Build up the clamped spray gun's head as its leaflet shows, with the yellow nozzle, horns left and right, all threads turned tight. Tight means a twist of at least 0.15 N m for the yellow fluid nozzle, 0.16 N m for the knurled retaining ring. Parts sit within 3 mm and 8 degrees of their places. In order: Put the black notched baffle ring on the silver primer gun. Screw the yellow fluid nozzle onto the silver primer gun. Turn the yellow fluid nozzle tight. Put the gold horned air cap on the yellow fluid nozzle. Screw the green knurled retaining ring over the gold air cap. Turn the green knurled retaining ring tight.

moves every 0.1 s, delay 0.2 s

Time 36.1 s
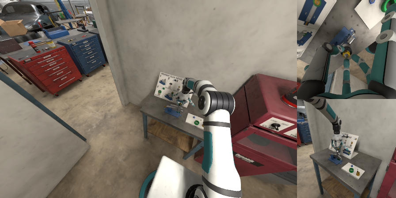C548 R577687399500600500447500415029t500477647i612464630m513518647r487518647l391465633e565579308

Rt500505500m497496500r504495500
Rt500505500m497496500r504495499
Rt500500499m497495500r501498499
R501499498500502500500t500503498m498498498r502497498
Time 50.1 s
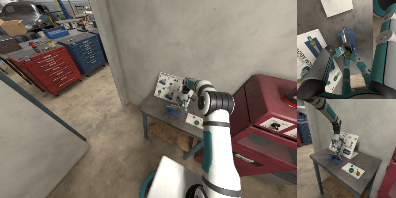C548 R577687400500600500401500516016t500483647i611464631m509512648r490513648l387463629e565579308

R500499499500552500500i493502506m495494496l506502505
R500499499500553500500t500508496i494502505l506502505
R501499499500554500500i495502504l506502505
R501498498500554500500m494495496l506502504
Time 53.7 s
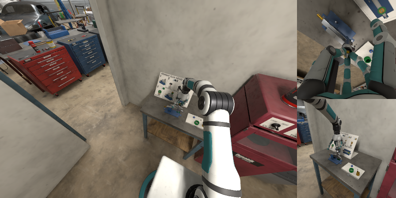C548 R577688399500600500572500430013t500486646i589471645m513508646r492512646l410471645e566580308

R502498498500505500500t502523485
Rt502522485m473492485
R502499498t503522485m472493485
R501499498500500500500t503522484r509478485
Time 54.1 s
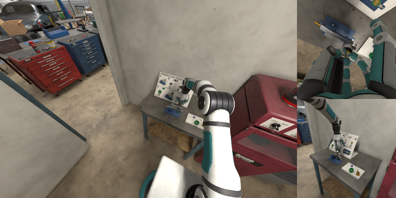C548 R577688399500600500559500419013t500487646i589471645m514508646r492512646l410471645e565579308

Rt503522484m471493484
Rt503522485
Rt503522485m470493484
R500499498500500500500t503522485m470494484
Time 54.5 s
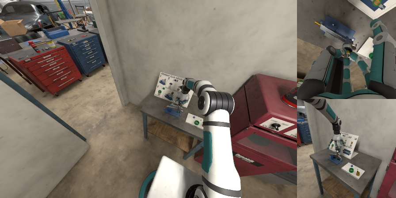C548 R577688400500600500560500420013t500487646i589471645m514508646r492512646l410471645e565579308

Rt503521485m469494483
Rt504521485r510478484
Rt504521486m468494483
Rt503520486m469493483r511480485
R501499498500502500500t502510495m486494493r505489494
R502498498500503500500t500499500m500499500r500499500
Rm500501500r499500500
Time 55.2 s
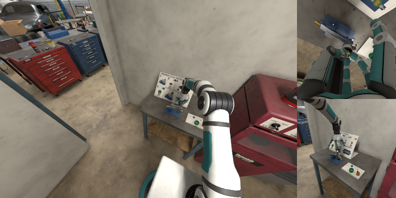C548 R576688400500600500560500420013t500487646i589471645m513509646r492512646l410471645e565579308

Rt500500499r499500500
Rt500500499m499502500r499501500
Rt500500499i502500499m499503500r499501499l499500499
R501499498t500496499i504499498m501507500r496504499l496499498
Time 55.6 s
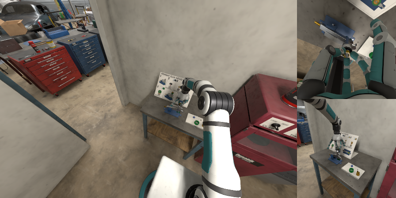C548 R577687400500600500558500419018t500484646i589471645m515509646r491514647l410471645e565579308

Rt500491500i512496494m502511500r494507500l487496492
Rt500490500i513496492m501509501l487496492
Rt500494501i515495490m500506501r497504501l487496491
Rt500499500i512496491l488496491
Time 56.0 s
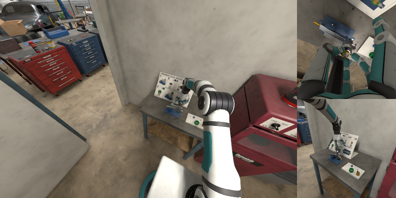C548 R577688399500600500558500419028t500478646i596469642m516516646r487518646l403468641e565579308

Rm499501500l490497492
Rt500501500i506498495
Ri504499497
hold
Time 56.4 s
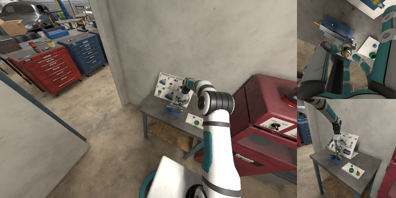C548 R577688399500600500558500419034t500475646i609465632m515520647r485520647l389464631e565579308

Rl498499498
hold
R500495499
R500488499l499500499
R504475496
R510462492
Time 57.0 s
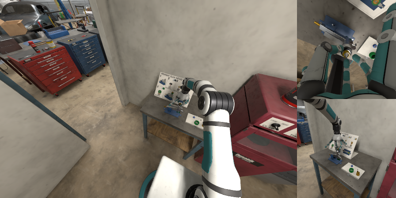C548 R577687399500600500558500419034t500475646i613464629m515520647r485520647l387463629e565579308

R524463483501501500500
R540475473m500501500l498499498
R551492467t500496500m502503500r498503500
R553507466
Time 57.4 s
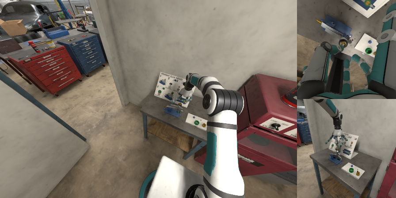C548 R582674396500600501558500418034t500475646i613464629m515520647r485520647l389464631e567571303

R551520467r498503500l500500499
R548528468499501500500
R545534470
R543538471
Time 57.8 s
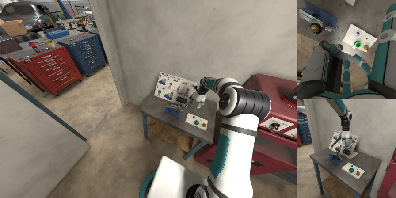C548 R603676383500600501558501418041t500471646i613464629m516523647r484523647l387463629e576566296

R542540472l500500501
R541541472
R536541476l500500501
R529540481
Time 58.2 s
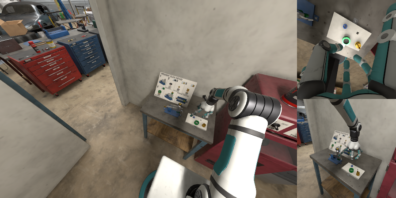C548 R622693371500600500557500418042t500471646i613464629m517523647r483523647l387463629e587570296

R519534487501501499500
R510526492
R503515497l499500499
R501506499
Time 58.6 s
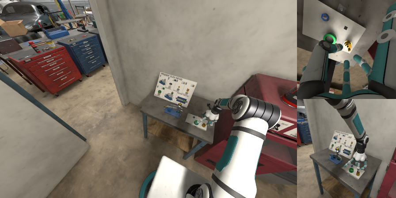C548 R635710363500600500556500417042t500471646i613464629m517523647r483523647l388464630e595579298

R500500499500500500500
Rl498499498
hold
R500502499
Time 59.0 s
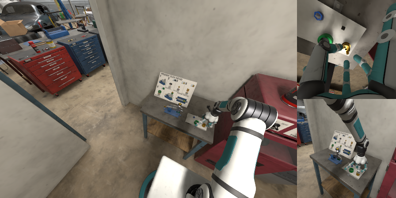C548 R636714362500600500556500417042t500471646i613464629m517523647r483523647l389464631e597582299

R499508498l499500499
R499514498
R499517499
R500516499
R500514498r500499500
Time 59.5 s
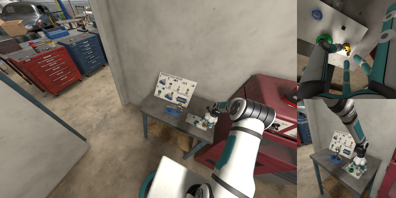C548 R636718362500600500556500417042t500471646i613464629m517523647r483523647l388464630e597584300

R500509499t500503500m498497500r502497500
R500505499t500504500m497496500r503496500
Rt500504500m497496500r503496500
Rt500504500m497496500r503496500
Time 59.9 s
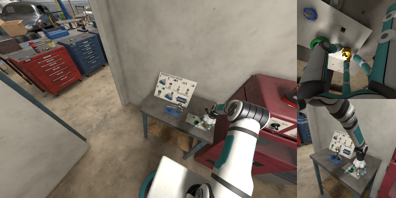C548 R635724362500600500556500417041t500471646i613464629m517523647r483523647l389464631e598588301

Rt500504500m497496500r503496500
Rt500504500m497496500r503495500
Rt500504501m497495500r503495500
Rt500505500m496495499r501499499
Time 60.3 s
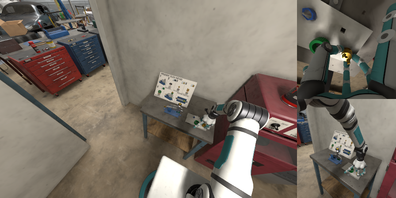C548 R636725362500600500556500417028t500477646i613464629m513517647r487518647l389464631e598589301

Rt500502498m498498498r502498498
R500500499t500506496i498500502m497496496r504495496l501500500
Rt500507495i494502505m496494496r505493496l504501504
Rt500506497i493502506m497495497r504495497l507502505
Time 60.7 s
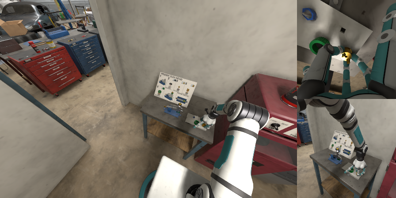C548 R636725362500600500556500417025t500479648i613464629m511516648r488517647l389464631e598589301

R500497499i494502505l506502505
R500491499i494502505l505502504
R499483499i494502505l506502504
R497468501500498500500i494502504l504501503
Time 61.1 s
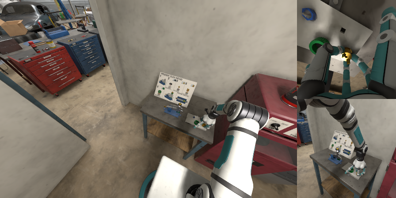C548 R635724362500600500556500417024t500479646i606466635m512516646r488516646l396466637e598588301

R492456504500495500500m496495497l504501502
R482449510500491500500t500506497l504501502
R472450516499489500500t500507497i496501503r504495497l502501501
R465454521499488500500i494502503m496494497r504494497l504501502
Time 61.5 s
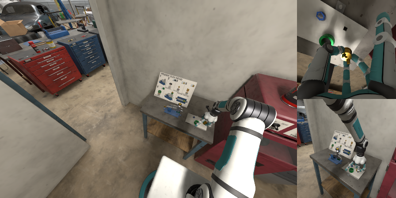C548 R634712363500600501559500419024t500479646i599468640m512516646r488516646l400468640e595580298

R461459524500488501500t500508496i495502503l505502503
R459462525500488501500i499500500
R458464526500488500500i498501501m495494497l504501502
R456467527500488500500
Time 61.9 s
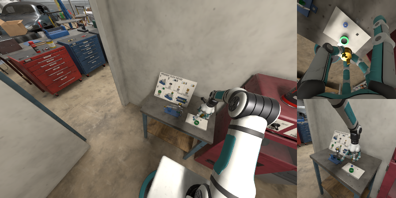C548 R620693372500600500572500431024t500479646i594470643m511516646r488516646l405469642e585570297

R454472528500488501500
R452480530500488501500i497501501l502501501
R452488530500489500500
R455495527500490500500
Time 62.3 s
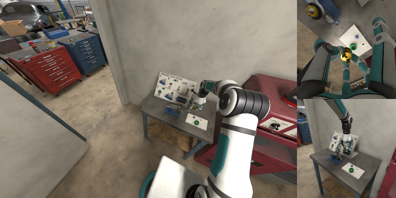C548 R601679384500600500584500445024t500479646i593470644m511516647r488516646l409470644e575567298

R462500523500491501500i498500501m496493496r505494496
R473506516500493501500
R483508509501495500500
R493504504
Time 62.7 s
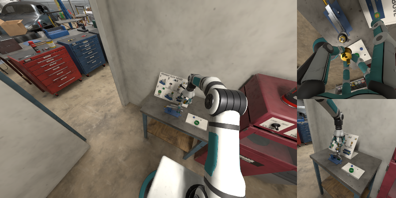C548 R581676396500600499591499459024t500479646i590471645m511516647r488516646l410471645e567573304

hold
R501499498500500501500
hold
hold
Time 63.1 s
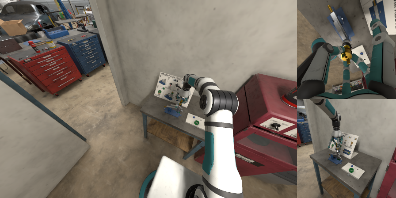C548 R577679400501600500593499463023t500479646i589471645m511515647r489515646l410471645e565575306

R501500499
R502501498501501500500m495494496r504495497
R502504498
R501506498
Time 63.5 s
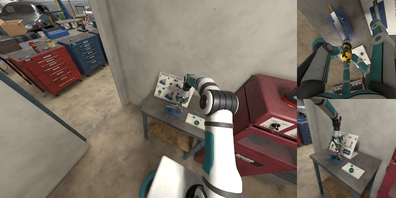C548 R577679400500600500593500463023t500479646i589471645m511515647r489515646l410471645e565576306

R500509499
R500510499
R500509499
R501507498
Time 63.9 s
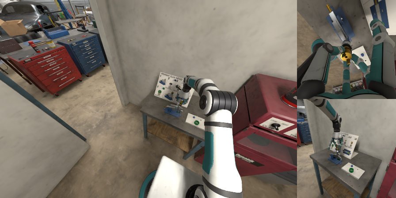C548 R577683400500600500593500462024t500479646i589471645m511515646r489516646l410471645e565577307

R501505498
R500503498
R500502499
R500501499
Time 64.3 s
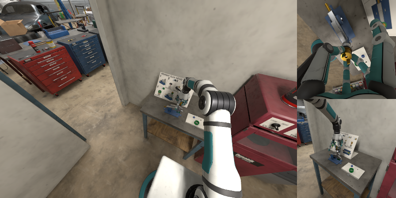C548 R577686399500600500593500462024t500479646i589471645m511515646r489516646l410471645e565578308

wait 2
Rt500507497m496494497r504495498
Rt500503499m498497499r502498499
Rt500499500m500501500r500500499
Rr500501500
Rm500501500r499501500
Rt500499500m501501500
Rt500498500m501502500r499502500
Rt500494500i504499498m504505500r496505500l496499498
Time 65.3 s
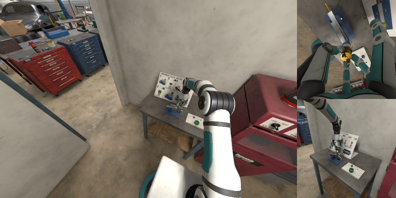C548 R577687400500600501593500462027t500477646i589471645m512517647r487517647l410471645e565579308

Rt500492500i513496492m506507500r495507500l487496492
Rt500494500i518494488m505506500
Ri518494488l487496492
Ri513496491l488496491
Rl490496492
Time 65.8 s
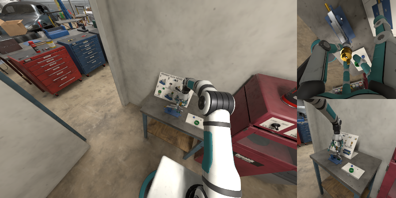C548 R577687400500600500593500462041t500470646i598468640m517523647r483523646l401468640e565579308

Ri503499497
hold
Rl497499497
Ri503499497
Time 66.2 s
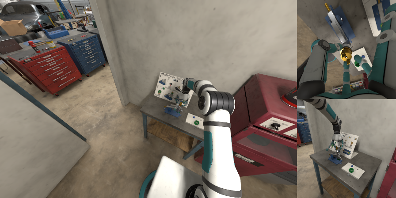C548 R577687400500600500593500462044t500469646i611464631m518524647r482524647l390464632e565579308

hold
R501494498
R501488498
R502475498500494500500
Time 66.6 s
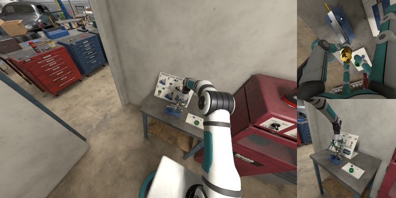C548 R577687399500600500593500462044t500469646i611464631m518524647r482524647l389464631e565579308

R504461496500486500500
R515460488500474500500
R528468478500464500500
R538483471499458500500t500497500m502503500r498503500
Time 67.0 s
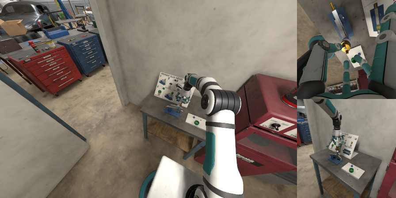C548 R578675399500600501597500476044t500469646i611464631m518524647r482524647l389464631e565574305

R542497468499456500500t500496500r497504500
R542510469500456500500m502503500
R539523471500455500500r499502500
R536533473500454499500
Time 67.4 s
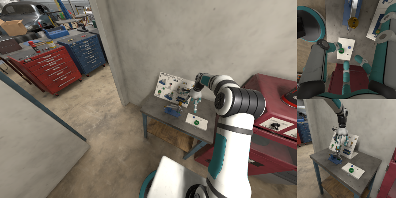C548 R597671386500600501589500545051t500466646i611464631m520527647r480527647l389464631e573564296

R531541476500454499500
R527545479500454499500
R525548480500454499500
R523549482500454500500
